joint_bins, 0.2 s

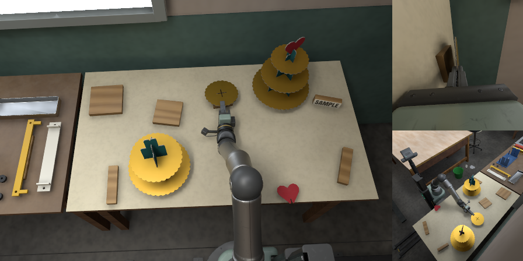R joints 88 33 2 113 6 -48 -94, 72 -693 52, 0 -99 -14, 0 -14 99, 2. Torso joints 331. Base. Camera 181 51 1314, 1 -44 -90, -100 4 -3

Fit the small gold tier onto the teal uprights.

128 126 128 128 128 130 128 0 128 128 128 128
